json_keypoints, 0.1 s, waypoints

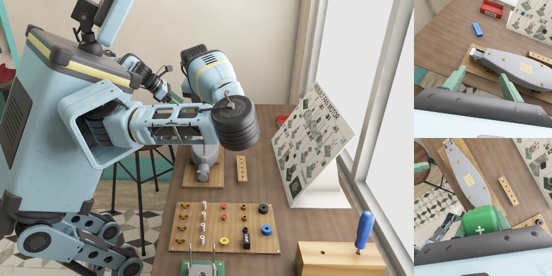R 408 -190 226, 27 18 -95, 56 -83 0, 42. L 484 92 130, 65 -33 -68, -45 -89 0, 75. Base. Camera -176 -1043 716, 50 71 -49, 82 -57 0
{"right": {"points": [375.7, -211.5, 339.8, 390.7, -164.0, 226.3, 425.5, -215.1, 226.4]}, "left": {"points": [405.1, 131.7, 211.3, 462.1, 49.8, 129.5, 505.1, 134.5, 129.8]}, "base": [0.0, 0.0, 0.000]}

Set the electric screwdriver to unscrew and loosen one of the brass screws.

{"right": {"points": [375.7, -211.4, 330.8, 393.5, -168.1, 217.3, 422.7, -211.0, 217.4]}, "left": {"points": [405.4, 131.2, 212.1, 462.4, 49.2, 130.3, 505.4, 133.9, 130.6]}, "base": [0.1, 0.1, 0.000]}
